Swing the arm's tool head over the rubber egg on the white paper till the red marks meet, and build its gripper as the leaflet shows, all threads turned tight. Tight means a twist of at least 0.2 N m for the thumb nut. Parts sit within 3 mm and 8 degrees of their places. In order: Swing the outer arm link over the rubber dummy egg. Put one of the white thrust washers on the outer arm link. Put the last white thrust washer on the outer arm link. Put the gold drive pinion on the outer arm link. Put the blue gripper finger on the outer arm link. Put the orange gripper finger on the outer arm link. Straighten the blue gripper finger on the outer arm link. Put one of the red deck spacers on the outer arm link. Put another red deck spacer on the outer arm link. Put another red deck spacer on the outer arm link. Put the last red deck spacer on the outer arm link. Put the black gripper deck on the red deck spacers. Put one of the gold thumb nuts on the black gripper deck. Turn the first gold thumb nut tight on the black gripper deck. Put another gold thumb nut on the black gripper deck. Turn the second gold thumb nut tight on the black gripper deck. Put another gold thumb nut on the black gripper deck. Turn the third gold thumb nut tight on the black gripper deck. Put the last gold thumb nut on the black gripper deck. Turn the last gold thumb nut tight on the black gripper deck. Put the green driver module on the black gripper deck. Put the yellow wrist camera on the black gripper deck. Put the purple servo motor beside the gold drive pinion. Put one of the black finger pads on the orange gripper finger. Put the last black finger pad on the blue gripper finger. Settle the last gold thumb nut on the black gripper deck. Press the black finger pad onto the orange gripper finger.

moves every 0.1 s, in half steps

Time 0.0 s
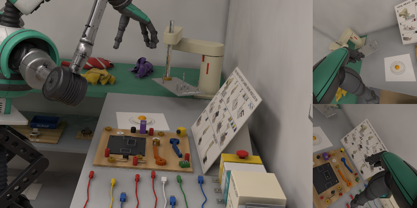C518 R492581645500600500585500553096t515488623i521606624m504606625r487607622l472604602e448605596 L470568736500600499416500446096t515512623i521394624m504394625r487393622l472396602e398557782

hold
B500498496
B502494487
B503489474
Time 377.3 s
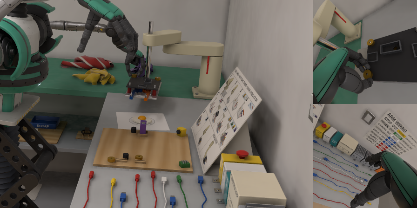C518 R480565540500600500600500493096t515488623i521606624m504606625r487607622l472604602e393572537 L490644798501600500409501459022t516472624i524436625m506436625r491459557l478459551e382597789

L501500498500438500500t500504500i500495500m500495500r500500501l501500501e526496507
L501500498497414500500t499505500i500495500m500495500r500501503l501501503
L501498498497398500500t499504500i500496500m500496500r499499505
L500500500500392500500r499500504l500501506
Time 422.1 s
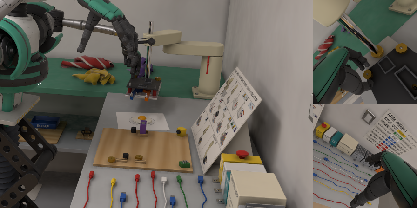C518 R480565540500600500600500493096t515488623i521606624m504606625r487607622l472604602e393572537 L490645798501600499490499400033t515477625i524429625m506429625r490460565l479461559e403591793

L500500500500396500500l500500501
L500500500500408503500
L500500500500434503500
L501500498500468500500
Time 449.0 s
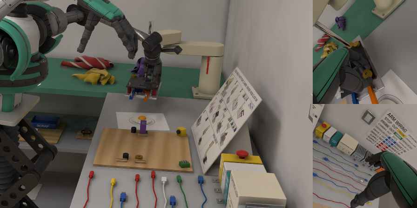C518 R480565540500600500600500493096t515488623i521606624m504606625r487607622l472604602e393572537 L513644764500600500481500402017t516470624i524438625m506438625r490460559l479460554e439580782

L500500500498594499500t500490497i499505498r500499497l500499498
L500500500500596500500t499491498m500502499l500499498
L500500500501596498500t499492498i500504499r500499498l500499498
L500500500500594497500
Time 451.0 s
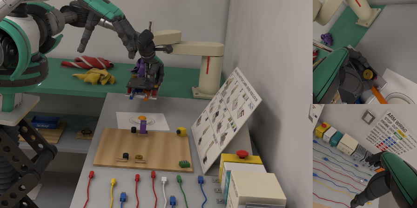C518 R480565540500600500600500493096t515488623i521606624m504606625r487607622l472604602e393572537 L513643764501600498469499405032t515477624i523430625m506429625r490460564l479461557e430582787

L500498500503386503500r500500502e598476444
L500500500502388504500l500500501
L500498500500400503500l500500501
L498500499500418503500
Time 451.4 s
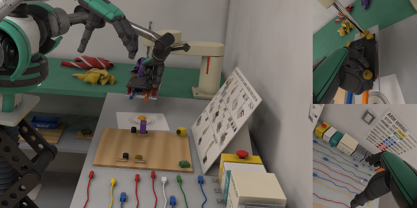C518 R480565540500600500600500493096t515488623i521606624m504606625r487607622l472604602e393572537 L513643764501600499543499410032t515477624i523430625m506429625r490460566l479461559e447580776

L498498499502450501500
hold
hold
hold
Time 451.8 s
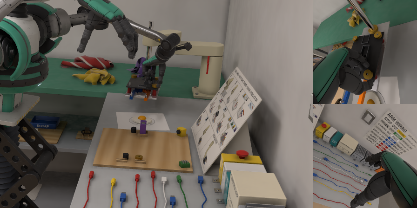C518 R480565540500600500600500493096t515488623i521606624m504606625r487607622l472604602e393572537 L513643764500600500556500417032t515477624i523430625m506429625r490460566l479461559e450580773

L500504500t500497500i500503500m500502500
L502506501t500495500i500505500m500504500
Lt500495500i500505500
Lt500495500i500505500m500504500
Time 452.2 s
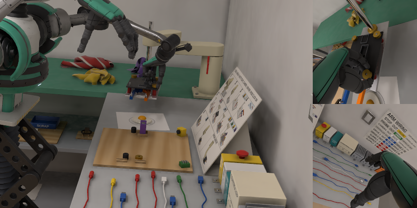C518 R480565540500600500600500493096t515488623i521606624m504606625r487607622l472604602e393572537 L513644764500600500556500417023t515472625i523435625m506433625r490460566l479461559e451581773

L498500499t500496500i500504500m500504500
L498500499498504499500t500501500m500504501
L499500502498528499500t500494498i500502499m500501499
L499500502500554500500t501487496i499506498m500503498r500500497l500499498
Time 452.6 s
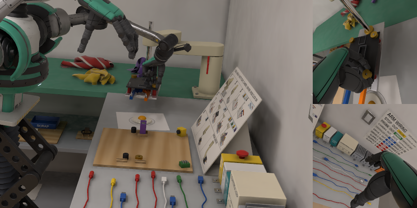C518 R480565540500600500600500493096t515488623i521606624m504606625r487607622l472604602e393572537 L513644764501600499544499410019t516471624i524438625m506436625r490460566l479461559e449581774

L500500500500576500500i499505498l501500497
L498498499500588500500t500487496i499505498m500504498l501499497
L497498500500594500500t500485496i499507498m500506498r500500497l501499497e435500545
L499498502500596500500t500484495i499508498m500507498
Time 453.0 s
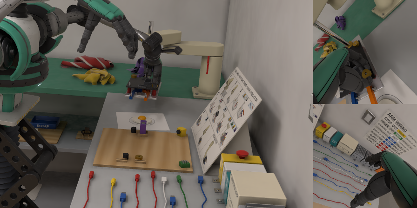C518 R480565540500600500600500493096t515488623i521606624m504606625r487607622l472604602e393572537 L513644764500600499481499402016t516468624i523438625m506436624r490460562l479460555e439581782

L499498502501596498500t500483494r500500497l500500498
L499498502500594497500i499509497m500508497r500500497l500500498
L499498502498594499500t499484495i499508498m500506498l500500498
L499498502498596499500t499486496i499507498r500499497l500499498
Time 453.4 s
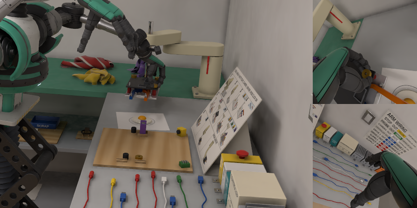C518 R480565540500600500600500493096t515488623i521606624m504606625r487607622l472604602e393572537 L513644764500600500423499437016t516468624i524439625m506437625r491460559l479460553e422585790

L499498502498596499500t499487496i499506498m500505498
L500498500500594497500t499489497l500499499
L502498501500584497500t499490497i499505498m500504498r499499499l500499499
L502498501498570499500t499493498i499503499m500503499
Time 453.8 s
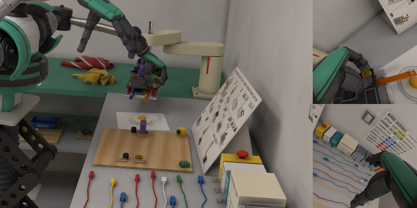C518 R480565540500600500600500493096t515488623i521606624m504606625r487607622l472604602e393572537 L513644764500600500400500496016t516469624i524439625m506437624r490459557l478459551e409589792

L502498501498542499500t500497499i500501500m500501500r500499500
L502498501498518499500t501500500i500499500m500499500r501501500l500501501
L502496501t500501500i500499500
L502494501498492499500t500501500i500498500m500498500
